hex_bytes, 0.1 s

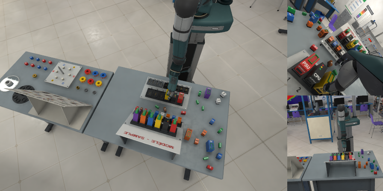R 130 946 583, -13 99 1, -28 -3 -96, 46, tips 15 5 124, 15 88 125, 7 44 70. Base. Camera 1044, -4 86 52, 100 5 0

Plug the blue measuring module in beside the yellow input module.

8D28D97AF7F18237A789E800800800800800800800800800800800800
